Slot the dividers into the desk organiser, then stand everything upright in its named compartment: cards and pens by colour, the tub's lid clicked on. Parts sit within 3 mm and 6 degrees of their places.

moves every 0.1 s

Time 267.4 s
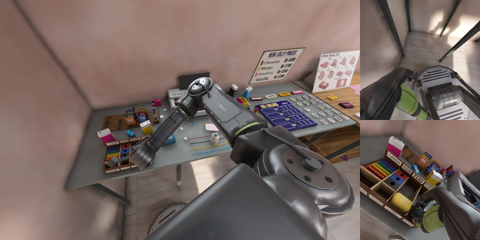C549 R459641315498600501472499596020t515529624i523565625m506564625r490543556l478542551e521565336 L448698221567574496553448433096t515512623i521394624m504394625r487393622l472396602e464613150 E467548

R500500500t500509498i500496499m500495498
Rt500499500i500501500m501500500
Rt500497500i500503500m500503500
R501500500t500496500i500505500m500504500
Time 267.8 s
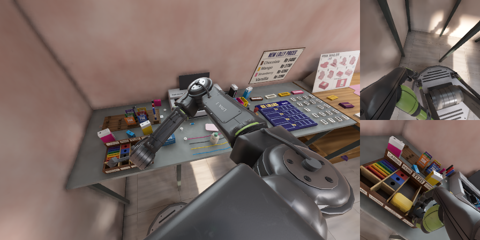C549 R459642315498600501472498596024t515527624i524566625m506565626r490543556l478542551e521565336 L448698221567574496553448433096t515512623i521394624m504394625r487393622l472396602e464613150 E467548

R501494500t500497500m500504500
R501485500i500501500m500504500r500499502l500499501
R502476502i499500500m500502500r500496504l501497503
R505471505i500501500r500499505l500499504e508479504
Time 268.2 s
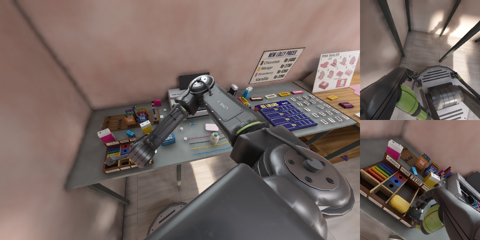C549 R459636316498600501472498596030t515524624i524569625m506570626r490541558l478540552e522562337 L448698221567574496553448433096t515512623i521394624m504394625r487393622l472396602e464613150 E467548

R512476513t500491500i500509500m500509500r500499503l500499503
R522487524500499499500r500500502l500501504
R530499533499499499500r500500502l501499504
R535506538r500500502l501499504e549493505
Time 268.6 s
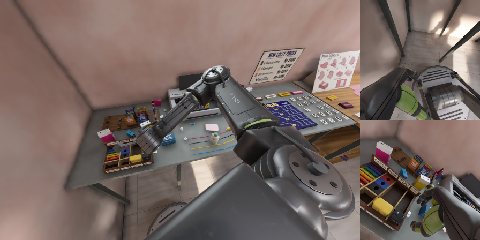C549 R467630325499600501471499596047t515516624i524578625m506578626r490541562l478540557e535556340 L448698221567574496553448433096t515512623i521394624m504394625r487393622l472396602e464613150 E467548

R535509538500499499500r500500502
R533509536500499499500r500500502
R527508530r500500502
R520506522r500500502
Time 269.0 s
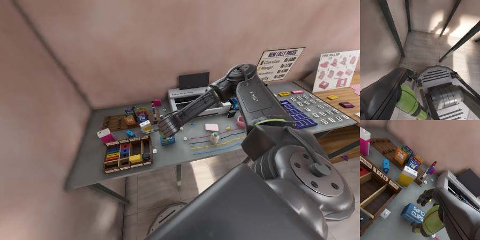C549 R481634340500600500471500596048t515515624i524578625m506579626r490541564l479539560e554554339 L448698221567574496553448433096t515512623i521394624m504394625r487393622l472396602e464613150 E467548

R511503512
hold
hold
hold
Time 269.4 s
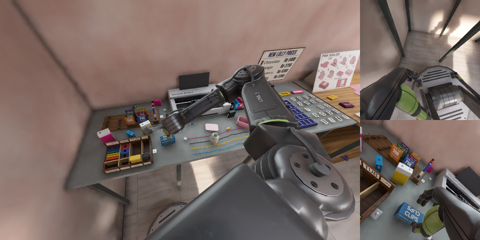C549 R484635343500600500471500596048t515515624i524578625m506579626r490541566l479539560e558555339 L448698221567574496553448433096t515512623i521394624m504394625r487393622l472396602e464613150 E467548

hold
hold
R499499499
hold
hold
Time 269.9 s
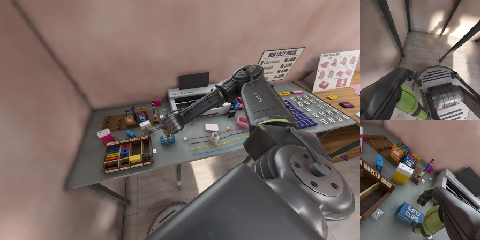C549 R484635343500600500471500596048t515515624i524578625m506579626r490541566l479539560e558555339 L448698221567574496553448433096t515512623i521394624m504394625r487393622l472396602e464613150 E467548

R500501500t500501500i500499500m500498500e498496501
R500507501t500504500i500498500m500498499e498499501
R499512502t501510499i500495500m500495499r500500498l500501498
R500515501t500501500i500499500m500499500r500500501l500501500
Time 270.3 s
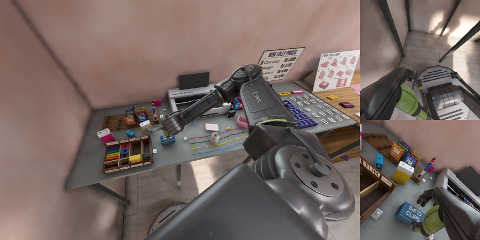C549 R484637343500600500471500596041t515519624i524576625m506576625r490541565l479539559e557555339 L448697221567574496553448433096t515512623i521394624m504394625r487393622l472396602e464613150 E467548

R500514500t500504500i500495500m500496500r500500501l500500501
R500512500t499503500i500495500m500496500
R500509500m500495500
Rt500499500i500499500m500499500
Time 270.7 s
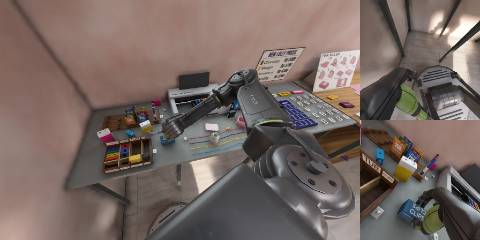C549 R484643343500600500471500596033t515523624i524571625m506571625r490541566l478539560e556558339 L448697221567574496553448433096t515512623i521394624m504394625r487393622l472396602e464613150 E467548

R500501499t501506499i500497499m500498499r500500499l501500499
Rt501514497i499494498m500495498r500500497l501500497
Rt502519495i499491498m500492498
Rr500500497l501500497
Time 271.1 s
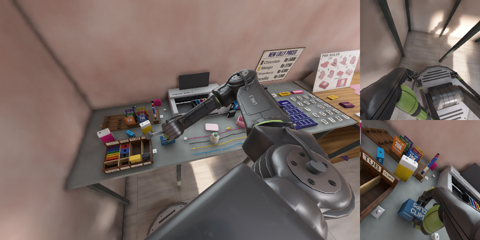C549 R484643343500600500471500596031t515524624i524570625m506571624r490540564l479539558e556559339 L448697221567574496553448433096t515512623i521394624m504394625r487393622l472396602e464613150 E467548

Rt501517496i499490498m500491498r500500497l501500497
R500498500i499489498r500500497
R500490500r500500497l500500498
R499479500499499500500t502518495i499490498r500500497l500500498
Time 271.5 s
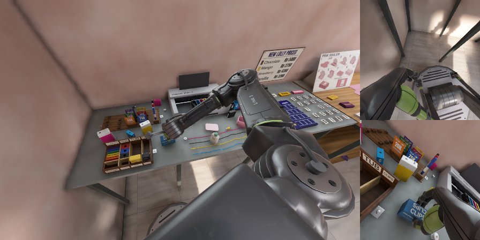C549 R484642343500600500471500596030t515524624i524569625m507570625r490540560l479539555e556558339 L448697221567574496553448433096t515512623i521394624m504394625r487393622l472396602e464613150 E467548

R497469498500495500500e507482500
R494465497500491500500r500501498l500501498e507478498
R491472496500486500500e506481498
R488483494500482500500
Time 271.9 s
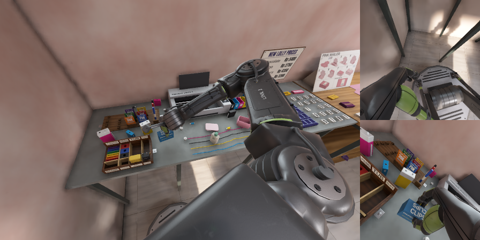C549 R481629342500600500459500591030t515524624i524569625m507570625r491541558l479540552e559550338 L448697221567574496553448433096t515512623i521394624m504394625r487393622l472396602e464613150 E467548

R487489494500481500500r499501499l500501499
R487494494500481500500
R487494494500481500500
R487494494500481500500m499492497r500501499l500501499
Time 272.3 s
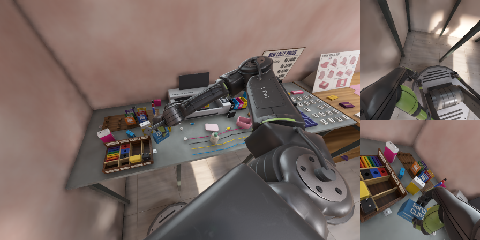C549 R476627340501600500435501576030t515524624i524569625m507570625r490542557l478541551e560548338 L448698221567574496553448433096t515512623i521394624m504394625r487393622l472396602e464613150 E467548

R488493494500481501500e499491499
R488493494500481501500e498489499
R487493494500481500500
R487494493500481500500
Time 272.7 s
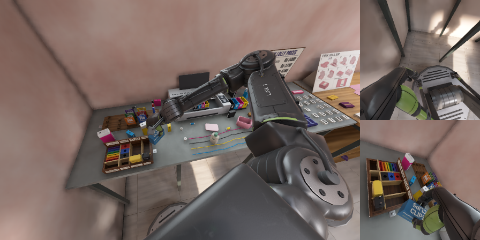C549 R470624337501600500416501554030t515524624i524569625m506569625r490542556l478542551e559543338 L448698221567574496553448433096t515512623i521394624m504394625r487393622l472396602e464613150 E467548

R487494494500481500500
R487494495500481500500
R487494494500480501500e492494500
R487493494500480501500e495501501
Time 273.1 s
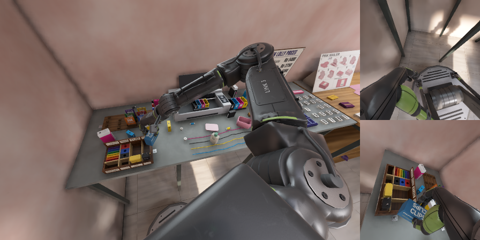C549 R465622335500600500404500528030t515524624i524569625m506569625r490542556l478542551e555539338 L448698221567574496553448433096t515512623i521394624m504394625r487393622l472396602e464613150 E467548

R488494493500481500500e493502501
R488493493500481500500e490498501
R488494494500481500500
R487497494500481501500
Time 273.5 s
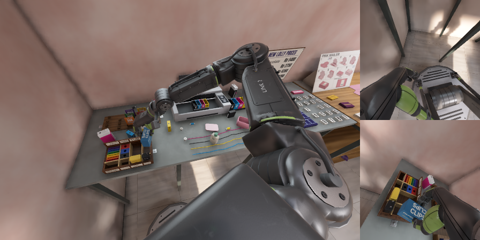C549 R460620332500600500400500503030t515524624i524569625m506569625r490542556l478542551e551540338 L448698221567574496553448433096t515512623i521394624m504394625r487393622l472396602e464613150 E467548

R489509494500483500500
R491518495500485500500
R495521497500491500500
R499519499500496501500
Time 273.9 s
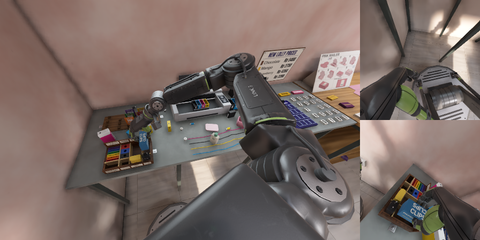C549 R456626330501600500402501479030t515524624i524569625m506569625r490542556l478542551e547547340 L448698221567574496553448433096t515512623i521394624m504394625r487393622l472396602e464613150 E467548

R500511500
hold
R500499499501500500500
hold
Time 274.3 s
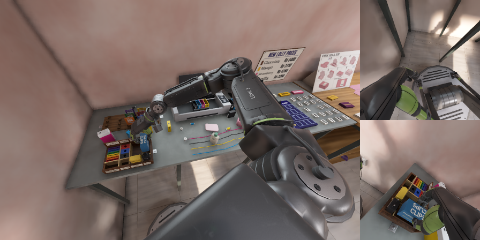C549 R455629330500600500402500478030t515524624i524569625m506569625r490542556l478542551e546550340 L448698221567574496553448433096t515512623i521394624m504394625r487393622l472396602e464613150 E467548

hold
R500503500499500499500
R500507501498501499500
R500509501e496503500
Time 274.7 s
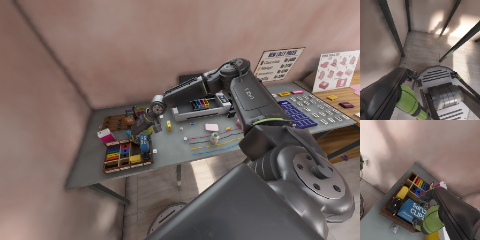C549 R455631330501600499402501478030t515524624i524569625m506569625r490542556l478542551e546551340 L448698221567574496553448433096t515512623i521394624m504394625r487393622l472396602e464613150 E467548

R500507501
R500505500
R500503499
R499502497
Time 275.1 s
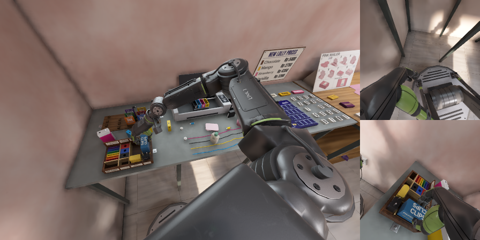C549 R455633331501600499402501479030t515524624i524569625m506569625r490542556l478542551e545551340 L448697221567574496553448433096t515512623i521394624m504394625r487393622l472396602e464613150 E467548

R498502496
R499502496
R500504498
R501507500
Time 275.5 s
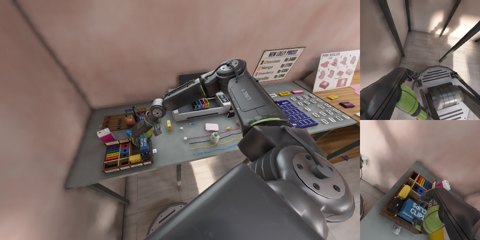C549 R455635329501600499402501479030t515524624i524569625m506569625r490542556l478542551e544551340 L448697221567574496553448433096t515512623i521394624m504394625r487393622l472396602e464613150 E467548

R501511502
R501513502
R500512501
R500507499
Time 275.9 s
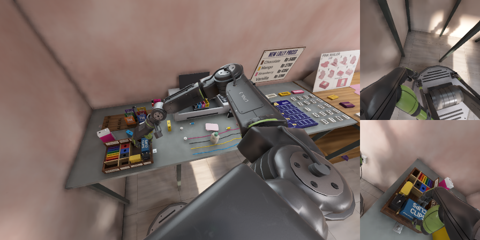C549 R455640330501600498402501479030t515524624i524569625m506569625r490542556l478542551e543555340 L448697221567574496553448433096t515512623i521394624m504394625r487393622l472396602e464613149 E467548

hold
R501499500
R501499500
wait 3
R501499500
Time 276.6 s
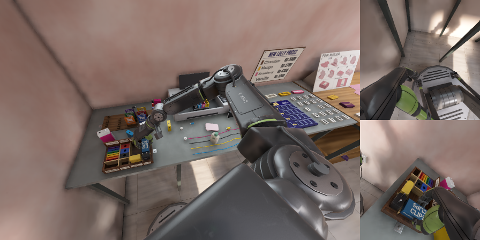C549 R455641330501600499402501479030t515524624i524569625m506569625r490542556l478542551e543555340 L448697221567574496553448433096t515512623i521394624m504394625r487393622l472396602e464613149 E467548

hold
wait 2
R500500500t500509498i499495499m500496499
Rt501500500i500499500m500499500
Rt500498500i500502500m500502500
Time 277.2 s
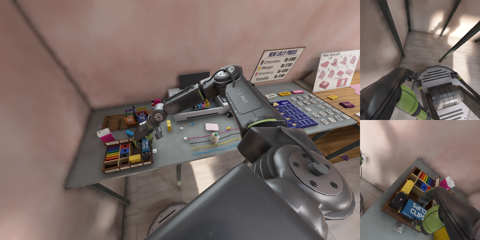C549 R455641330501600499402501479031t515523624i524569625m506570625r490542556l478542551e543556340 L448697221567574496553448433096t515512623i521394624m504394625r487393622l472396602e464613149 E467548

R500498499t500496500i500504500m500504500
R501490499i500504500m500504500
R503481501m500502500
R509474506i500502500m500501500r500500503l500499503e515486500
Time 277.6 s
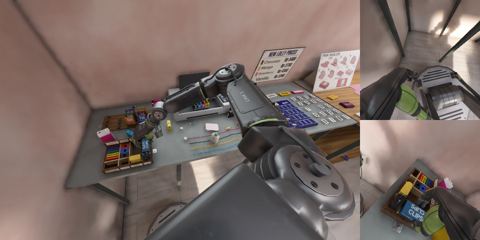C549 R455639330501600499402501479039t515520624i524573626m506574625r490542556l478542551e544554340 L448697221567574496553448433096t515512623i521394624m504394625r487393622l472396602e464613149 E467548

R517472511500501500500t500495500i500506500m500505500r500499504e522486499
R527478519500503500500t500483500i500517500m500517500r500497504l501498506e533489497
R535489524500504500500t500473500i500523500m500527500r500499505l500499503e538497495
R537496525500504500500i500518500m500521500e535503494
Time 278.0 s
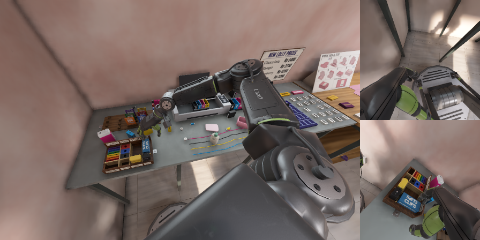C549 R466630338501600499402500483072t515504625i524591626m506591626r490540561l478540556e557550339 L448698221567574496553448433096t515512623i521394624m504394625r487393622l472396602e464613150 E467548

R534499523500503500500i500511499r500500504l500500502
R526502518500502500500r500500502
R519503513500502499500r500500502
R520504514500502499500i500501500l501500502
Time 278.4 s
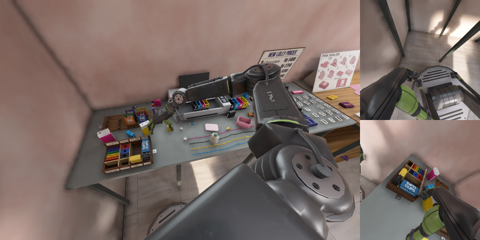C549 R478630346500600499401500486095t515491624i524601625m506601625r490540565l478540558e568553336 L448698221567574496553448433096t515512623i521394624m504394625r487393622l472396602e464613150 E467548

R527506517500503500500
R537507521500504500500e526505490
R544508523500504500500l500499501e529504487
R547509522501504500500e530505485
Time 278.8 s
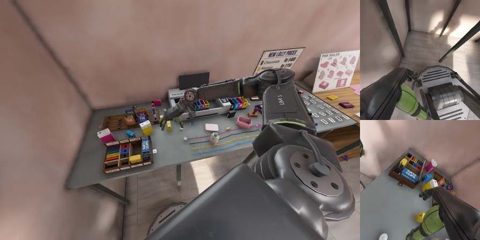C549 R493633354500600499400500491095t515491624i524602625m506601625r490541566l479539559e579555332 L448698221567574496553448433096t515512623i521394624m504394625r487393622l472396602e464613150 E467548

R548509520501505500500e530506483
R548508517500505500500e527505483
R549509515500505500500e525503483
R549509513500504500500
